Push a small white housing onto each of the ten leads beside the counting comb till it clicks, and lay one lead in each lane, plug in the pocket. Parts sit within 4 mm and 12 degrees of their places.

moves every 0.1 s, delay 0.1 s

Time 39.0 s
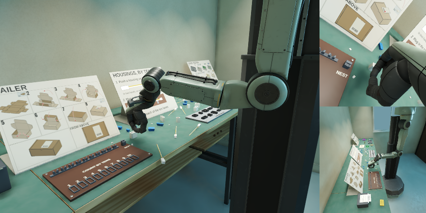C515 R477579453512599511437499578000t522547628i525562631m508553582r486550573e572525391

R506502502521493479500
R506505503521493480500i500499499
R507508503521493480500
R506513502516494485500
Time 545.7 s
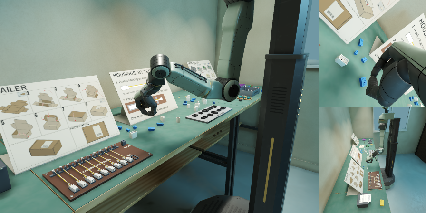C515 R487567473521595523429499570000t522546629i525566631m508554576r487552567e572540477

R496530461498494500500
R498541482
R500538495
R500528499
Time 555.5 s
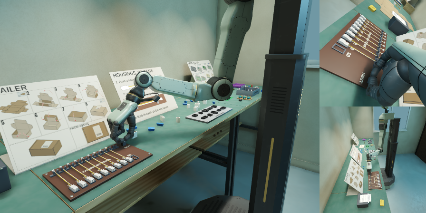C515 R463585443500600500426500433000t522546629i525565631m508554576r487551568e566539480

Rm500499501r500499501
Rt500498500i500501500
Ri500502500
Rt500496500i499504500
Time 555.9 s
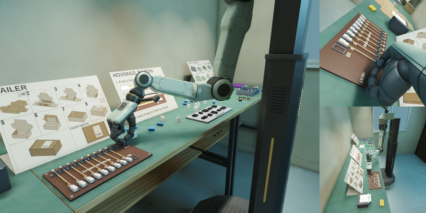C515 R463585443500600500426500433000t522545629i525566630m508553577r487551568e566539480

Rt500495500i499505500
hold
Rt500497501i499503501
Rt500500501m500500504r500499503
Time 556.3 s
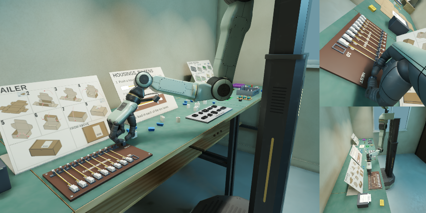C515 R463585443500600500426500433002t522540628i524571630m508553577r487551568e566539480

Rt500501500i500500501m500500507r500499506
R500499500t500502500i500499500m500500507r500499507
R500497500m500500507r500499507
R500492500t500501500m500499504r500499505
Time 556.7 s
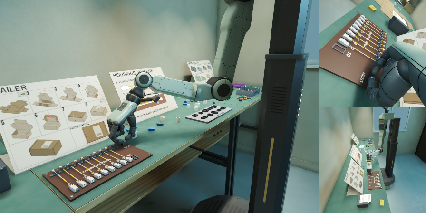C515 R463585443500600500426500433002t522541629i524572631m508553583r487549574e566539480

R500483500m500500504
R499472500
R499459500r500500501
R500449500
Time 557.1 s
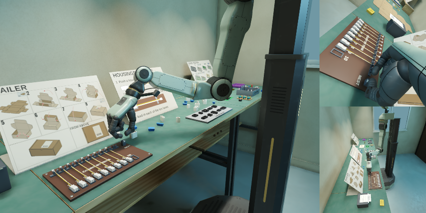C515 R462578443499600500426500433001t522542629i524572631m508552589r487548579e565539480

R500443501
R501442503500501499500
R508448515500504499500
R516458529500508499500
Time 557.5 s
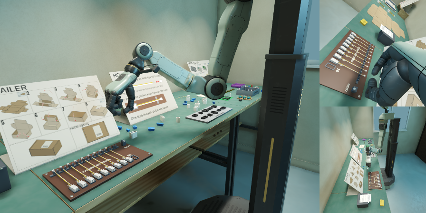C515 R463554443499600500425499434001t522542629i524572631m508553589r487548580e557538479

R525475542500511499500
R530491550500513499500
R531499553500514499500
R530501553501514499500
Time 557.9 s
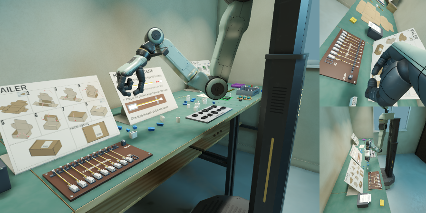C515 R473542460499600499416499446001t522542629i524572631m508553589r487548580e563539482

R529502554501514499500
R526501555501514499500
R523501556501513499500
R520501556501513499500
